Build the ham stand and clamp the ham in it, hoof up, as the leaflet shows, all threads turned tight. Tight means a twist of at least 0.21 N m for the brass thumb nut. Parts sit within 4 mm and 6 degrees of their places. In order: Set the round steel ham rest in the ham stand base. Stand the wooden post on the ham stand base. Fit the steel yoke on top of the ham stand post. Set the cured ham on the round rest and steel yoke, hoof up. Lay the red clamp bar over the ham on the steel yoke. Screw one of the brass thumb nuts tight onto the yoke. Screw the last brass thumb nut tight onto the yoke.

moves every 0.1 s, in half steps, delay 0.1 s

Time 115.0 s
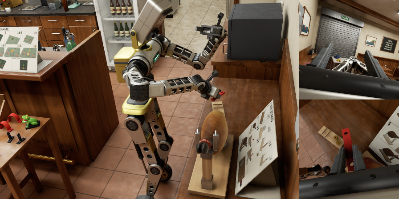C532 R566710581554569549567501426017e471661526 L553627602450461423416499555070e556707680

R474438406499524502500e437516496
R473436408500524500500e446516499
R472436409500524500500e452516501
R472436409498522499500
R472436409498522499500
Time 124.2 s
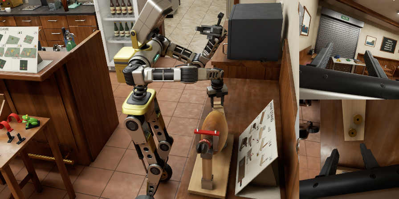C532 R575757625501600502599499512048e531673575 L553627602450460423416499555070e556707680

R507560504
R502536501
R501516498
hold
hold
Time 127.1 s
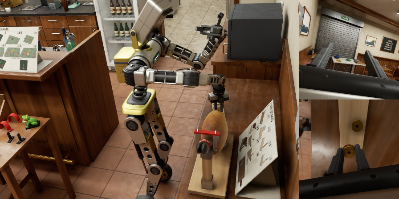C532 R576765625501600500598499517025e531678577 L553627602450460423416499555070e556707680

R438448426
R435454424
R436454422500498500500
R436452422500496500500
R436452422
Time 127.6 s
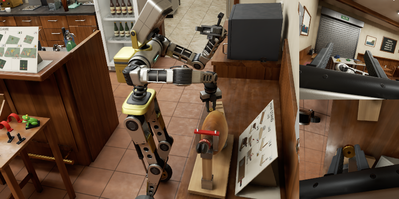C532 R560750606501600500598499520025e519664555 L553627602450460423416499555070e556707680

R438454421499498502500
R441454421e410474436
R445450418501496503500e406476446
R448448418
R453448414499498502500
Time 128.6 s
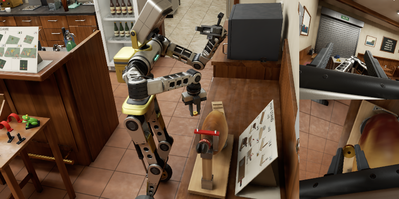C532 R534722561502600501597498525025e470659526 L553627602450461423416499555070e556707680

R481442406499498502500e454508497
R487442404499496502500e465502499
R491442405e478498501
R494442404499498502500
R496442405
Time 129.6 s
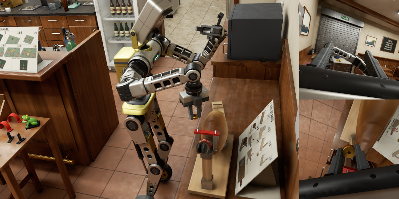C532 R529690510501600502596498530025e462657526 L553627602450460423416499555070e556707680

R498478428
R499508450498498499500
R501528472
R502528489
R501516498
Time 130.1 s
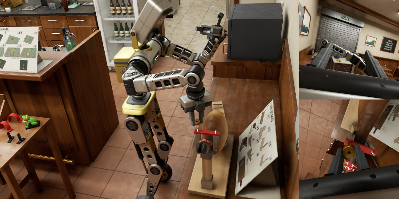C532 R529687494501600502595498531025e468653528 L553627602450460423416499555070e556707680

hold
R500500500
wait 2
R501504503
R501510503
R502514501
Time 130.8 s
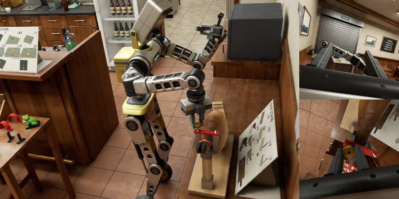C532 R529689494501600501595498531025e468655527 L553627602450460423416499555070e556707680

R502514501499498502500
R500514500
R500512500500500500500
hold
R499502502
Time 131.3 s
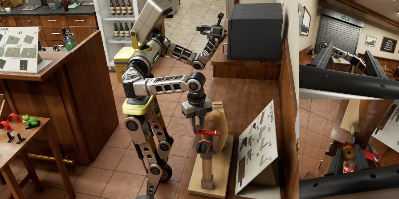C532 R529693494501600501595499532025e467656527 L553627602450460423416499555070e556707680

hold
hold
R500502500500516500500
R498504499500538500500
R499504497502566501500
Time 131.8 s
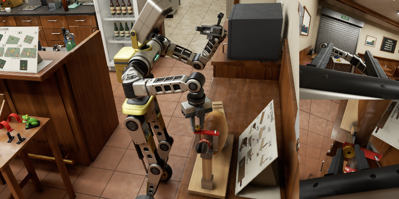C532 R529693494501600501597499524025e467656527 L553627602450460423416499555070e556707680

R499504497502590501500
R500504500502602501500e496494502
R500504500502604501500
R500504500502604501500
R500504500502604501500
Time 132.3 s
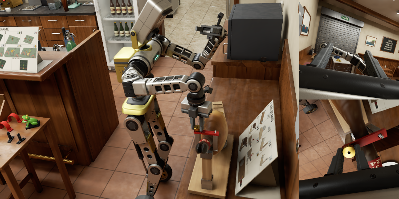C532 R529693494501600501582500443025e467655527 L553627602450460423416499555070e556707680

R500504500502604501500
R500504500502604501500
R500504500502604501500e499494502
R501504498502606501500
R501504498502606501500
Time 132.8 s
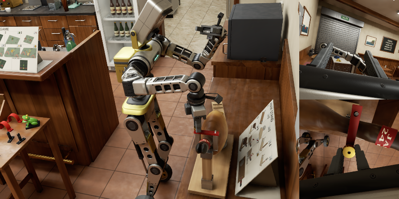C532 R529693494501600501500501400025e467655527 L553627602450460423416499555070e556707680

R500504500502604501500
R500504500500604500500
R500502500500604500500e494494501
R501502498502604501500
R501502498502604501500e501508498
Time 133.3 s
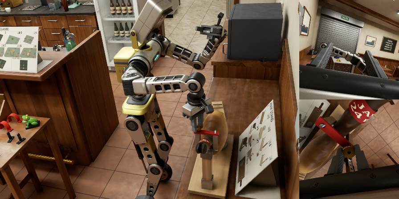C532 R529693494501600501417501444025e467654527 L553627602450460423416499555070e556707680

R500502500500604500500
R500502500500604500500
R500502500500604500500
R501502498500602500500e499494502
R501502498500602500500
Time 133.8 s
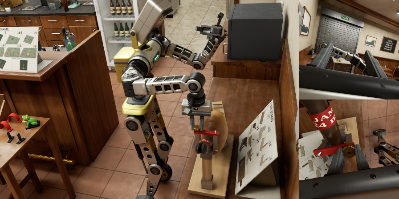C532 R529693494501600501407500536025e467655527 L553627602450460423416499555070e556707680

R501502498500604500500
R501502498500604500500
R501502498500604500500
R501502498500604500500e497494501
R500502500500588500513
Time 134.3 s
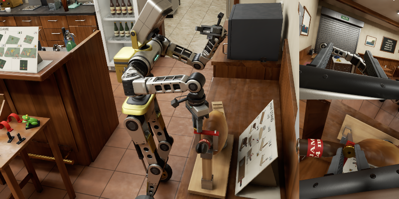C532 R529693494501600501476499597025e467654527 L553627602450460423416499555070e556707680

R500502500500514500500
R498502499498436499500
R501500498498400499500
R500500500498392499500
R500500500498390499500e503498499
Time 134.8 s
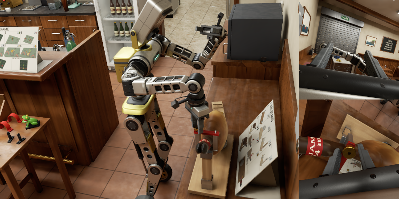C532 R529694494501600501452500588038e467654527 L553627602450460423416499555070e556707680

R500500500498390499500
R502498501498392499500
R500500500500392500500
R500500500500390500500
R500500500498390499500
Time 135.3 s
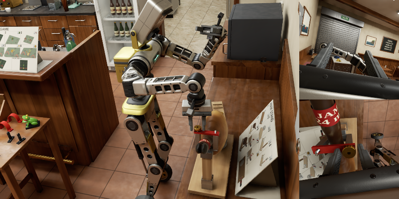C532 R529694494501600501400500505038e467655527 L553627602450460423416499555070e556707680

R500500500499392497500e497498501
R500500500499392497500
R500498500498390499500
R500500500498390499500
R500500500500392500500
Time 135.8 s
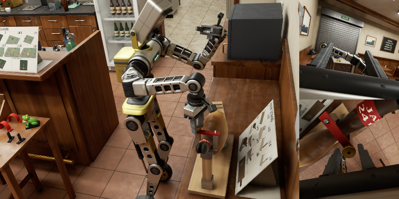C532 R529693494501600501444501417038e467656527 L553627602450460423416499555070e556707680

R498502499498392499500
R500500500498392499500e500498500
R500500500498390499500
R500498500498390499500
R500502500500392500500
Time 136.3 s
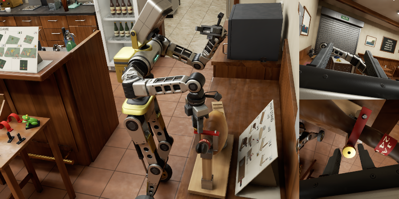C532 R529693494501600500541500409038e467656527 L553627602450460423416499555070e556707680

R500502500500392500500
R500500500498390499500e501500498
R500500500498390499500
R500498500501392498500
R500500500500392500500
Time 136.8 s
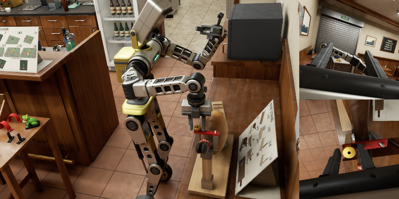C532 R529694494501600501599499487038e467657526 L553627602450460423416499555070e556707680

R500500500498392499500e500496500
R500500500498390499500
R500500500498398499500
R500502500500436500500
R500500500
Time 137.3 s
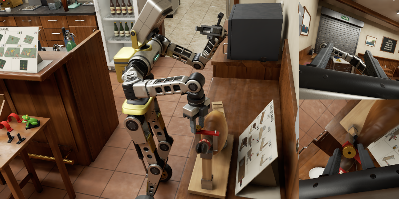C532 R529694494501600501568499573038e467658526 L553627602450460423416499555070e556707680

R500498500500496500500
hold
hold
R500500500500548500462
R500500500502594501500
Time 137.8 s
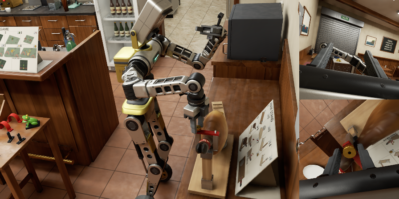C532 R529693494501600501568499573038e467658526 L553627602450460423416499555070e556707680

R500502500502610501500
R500502500502606501500e499494502
R500502500500582500500
R500502500500558500500
R500502500502568501500
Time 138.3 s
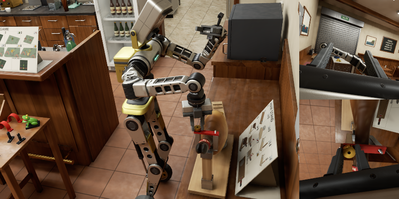C532 R529693494501600501600499495026e467657526 L553627602450460423416499555070e556707680

R500502500502592501500
R500502500500604500500
R500502500500604500500e497494501
R500502500502604501500
R500502500502606501500
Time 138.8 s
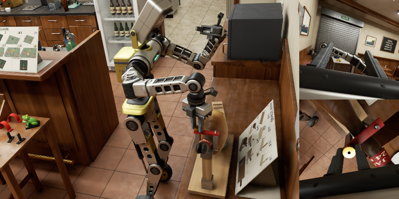C532 R529693494501600501561500421026e467657526 L553627602450460423416499555070e556707680

R500502500502606501500
R500502500502606501500
R500502500502606501500
R500502500500606500500e497494501
R500502500500606500500
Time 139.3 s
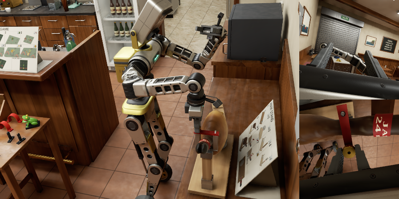C532 R529694494501600501467501406026e467657526 L553627602450460423416499555070e556707680

R500502500502606501500
R500502500502604501500
R500502500502604501500
R500502500502606501500e499494502
R500502500502606501500
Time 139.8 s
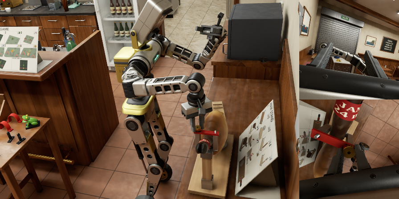C532 R529694494501600501403501475026e467656527 L553627602450460423416499555070e556707680

R500502500502606501500
R500502500502606501500
R500502500502606501500
R500502500502606501500e498492503
R500502500502604501500
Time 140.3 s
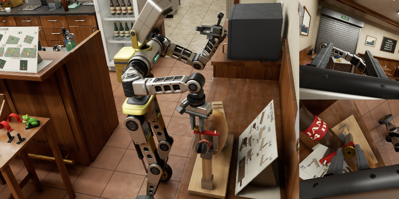C532 R529694494501600501426500567026e467655527 L553627602450460423416499555070e556707680

R501502498501604503500
R501502498501606503500
R500502500500592500512
R500502500500516500500
R500500500500436500500
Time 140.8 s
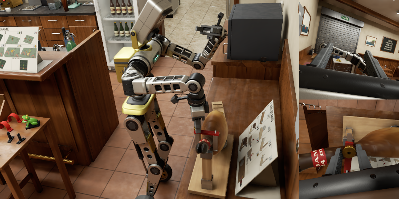C532 R529694494501600501503499600038e467654527 L553627602450460423416499555070e556707680

R500498500498398499500
R500500500498392499500e497498501
R500500500499392497500
R503498499499392497500
R500500500498390499500
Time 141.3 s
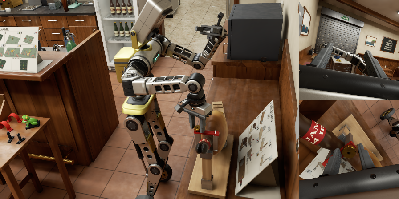C532 R529694494501600501421500562038e466654527 L553627602450460423416499555070e556707680

R500500500498390499500
R500502500498392499500
R500500500498392499500e503498499
R500500500498390499500
R500498500498390499500
